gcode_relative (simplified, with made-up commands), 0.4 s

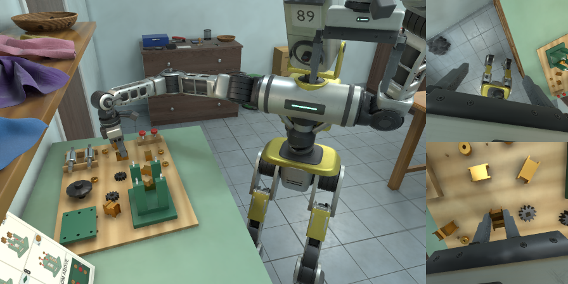R 262 -596 896, -11 12 -99, 72 69 0, 26. L 392 94 1305, 0 0 -100, 0 -100 0, 110. Base. Camera 969 80 1486, -78 -35 -51, -40 91 0

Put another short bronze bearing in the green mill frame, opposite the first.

T1 G91 G1 X45.2 Y66.3 Z67.1 A-0.2 B0.4 C-0.5 S0.2
